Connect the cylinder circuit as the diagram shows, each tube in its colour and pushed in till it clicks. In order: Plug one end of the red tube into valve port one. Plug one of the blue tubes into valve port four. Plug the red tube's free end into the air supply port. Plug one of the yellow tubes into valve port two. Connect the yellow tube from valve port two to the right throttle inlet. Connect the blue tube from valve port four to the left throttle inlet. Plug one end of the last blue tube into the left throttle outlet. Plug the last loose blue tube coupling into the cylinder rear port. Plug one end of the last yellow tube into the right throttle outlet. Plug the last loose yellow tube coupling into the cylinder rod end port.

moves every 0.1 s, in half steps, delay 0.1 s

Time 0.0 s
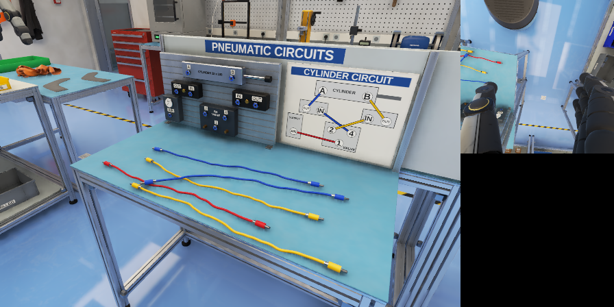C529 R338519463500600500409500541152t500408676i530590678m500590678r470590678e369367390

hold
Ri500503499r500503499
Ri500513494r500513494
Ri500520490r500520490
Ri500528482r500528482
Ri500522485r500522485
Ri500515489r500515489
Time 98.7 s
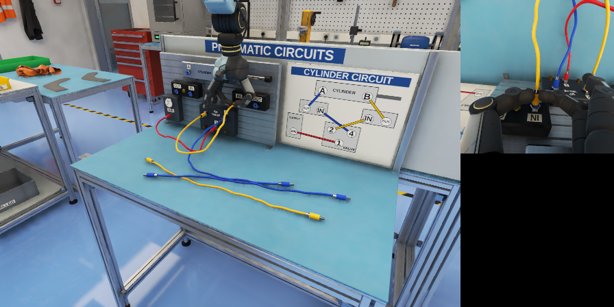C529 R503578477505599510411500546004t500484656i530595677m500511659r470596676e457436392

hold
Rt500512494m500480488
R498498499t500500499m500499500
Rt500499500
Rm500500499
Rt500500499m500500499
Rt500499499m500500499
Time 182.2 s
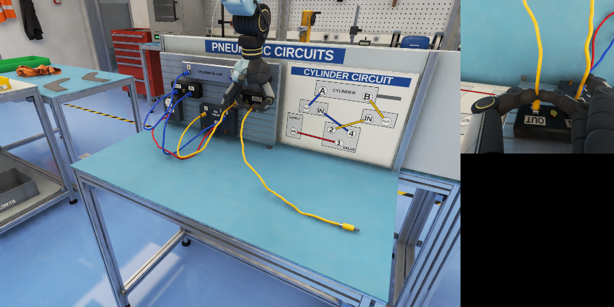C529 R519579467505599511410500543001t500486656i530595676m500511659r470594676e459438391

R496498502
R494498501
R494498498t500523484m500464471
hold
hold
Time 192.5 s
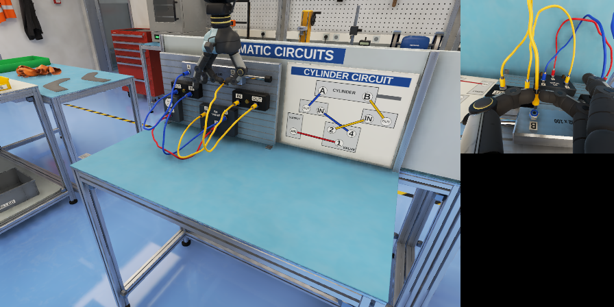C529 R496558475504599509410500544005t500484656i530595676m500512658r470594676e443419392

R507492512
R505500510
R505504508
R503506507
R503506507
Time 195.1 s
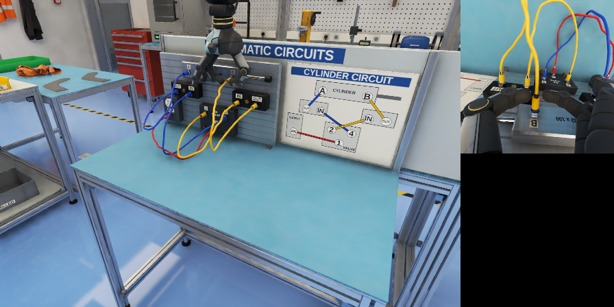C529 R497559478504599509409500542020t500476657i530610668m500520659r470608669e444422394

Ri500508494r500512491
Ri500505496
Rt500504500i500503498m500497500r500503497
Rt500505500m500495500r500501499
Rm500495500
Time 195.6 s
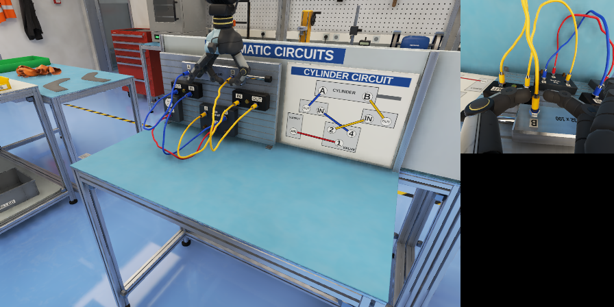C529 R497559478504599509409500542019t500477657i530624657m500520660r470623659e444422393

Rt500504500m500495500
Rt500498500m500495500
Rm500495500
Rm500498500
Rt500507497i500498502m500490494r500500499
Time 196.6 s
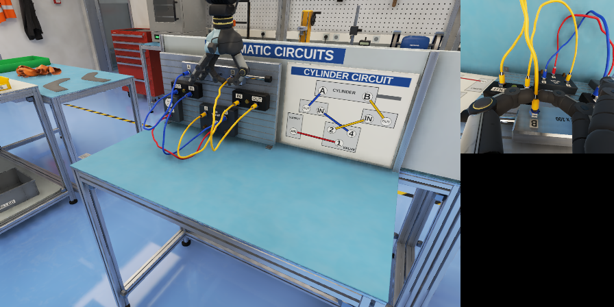C529 R497559478504599509409500542004t500483657i530618663m500510659r470611668e444422393

Rt500516491i500492506m500476484r500498501
Rt500518490i500492505m500473481r500493504
R498496503t500520487i500495503m500469477
R502496511t500522486i500498501m500467474r500493504
R508496524t500523485i500497502m500465472r500494503
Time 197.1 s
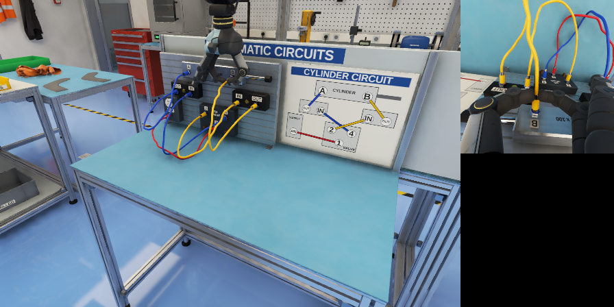C529 R497559478504599509409500542002t500484656i530606671m500510659r470605672e444421393

R514498533i500496502
R519498544t500523485r500496502
R523496546i500498501r500496502
R521498540501498498500i500497501
R515498531
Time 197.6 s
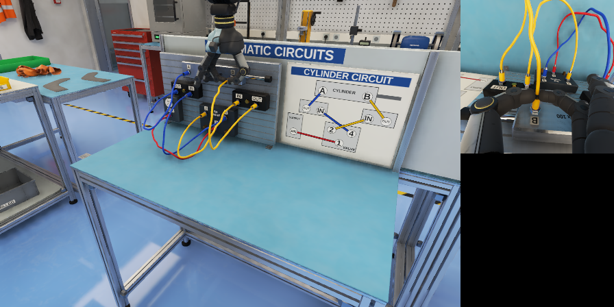C529 R498559479504600509410500543002t500485656i530602673m500511659r470598675e445424395

R506498516
R501498506i500496501r500499500
R497498501
R496498499i500496502r500499500
R494500498
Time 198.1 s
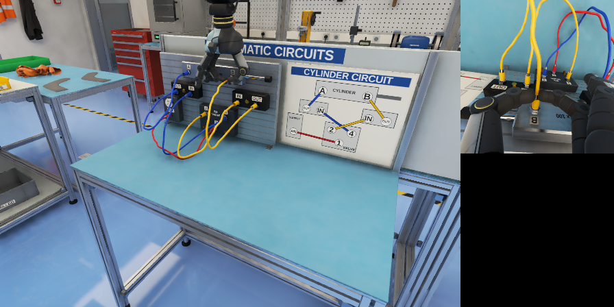C529 R498559479505599510409500542002t500485656i530596675m500510659r470595676e444422394

R495500497
hold
hold
hold
hold
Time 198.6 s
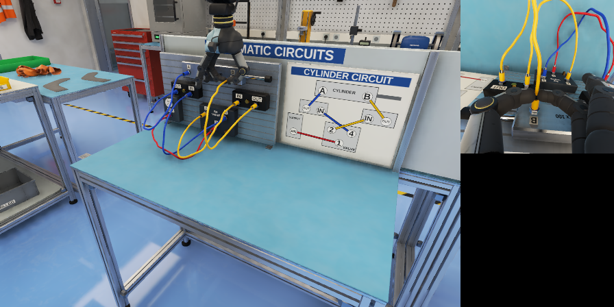C529 R498559479505599510409500542001t500485656i530594677m500509659r470595676e444422394

R497500498i500501499
Rt500514491i500508496m500477482r500508496
R497500501t500495498i500519490m500502496r500517491
Rt500482503i500521488m500521501r500522487
Rt500479501i500516489m500525501r500520487
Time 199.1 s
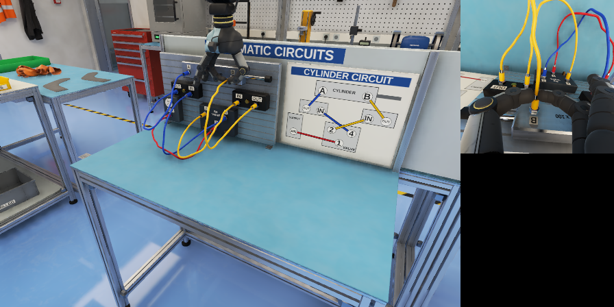C529 R497559479504599509409500542005t500482656i530607671m500511658r470606671e444422394

R500496500t500480502i500510492m500524503r500515489
R497480493t500491500i500510491m500510501r500509492
R492462483
R477450461t500501500m500499500r500503497
R466448442499502502500r500503497
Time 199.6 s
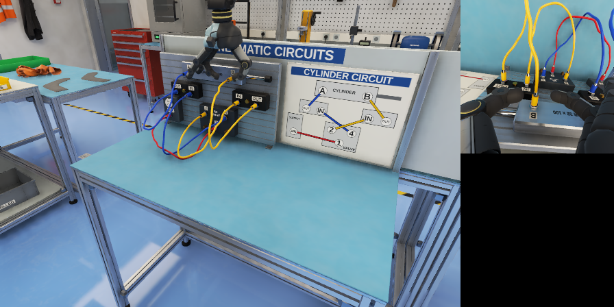C529 R496554477505599510409500542047t500464657i530623658m500534660r470621661e443419392

R457452427493506503500r500503497
R455456418490510505500r500503497
R454462420488512507500r500503497
R455466426488512507500r500503497
R462470434491508506500
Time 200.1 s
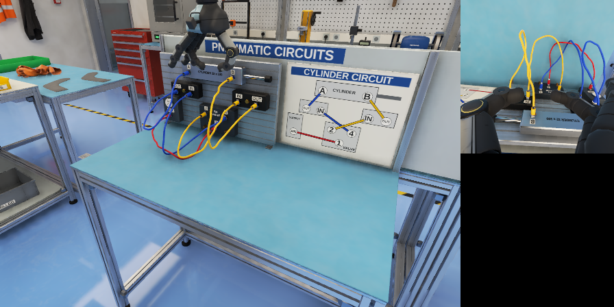C529 R485543458502600504412500548045t500465658i530624657m500533660r470619662e434404381

R470476447492506505500r500503497
R483484467r500507494
Rr500507494
hold
hold
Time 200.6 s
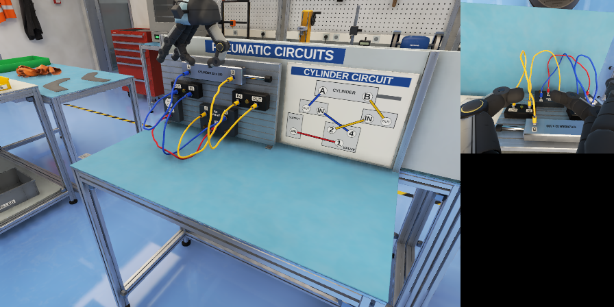C529 R480538449500600500414500551045t500465658i530624657m500533660r470623659e428397376

R500500500
hold
hold
hold
hold
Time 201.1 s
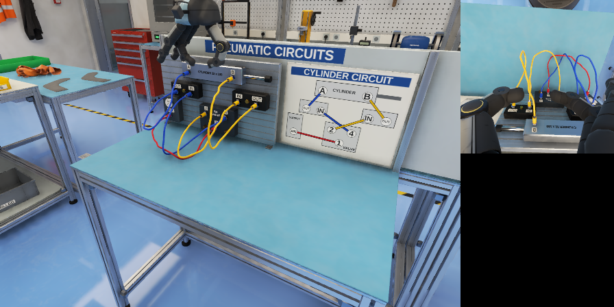C529 R480539449500600500414500551045t500465658i530624657m500533660r470625657e429397376

hold
hold
hold
hold
hold
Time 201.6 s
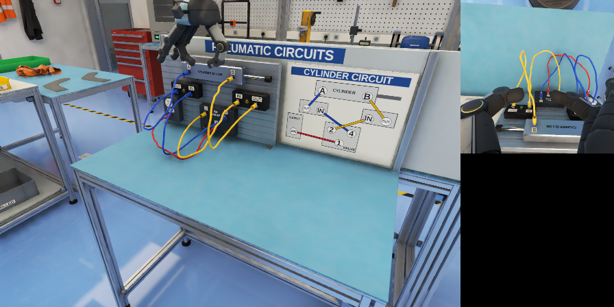C529 R480539449500600500414500551045t500465658i530624657m500533660r470625657e429397376

done
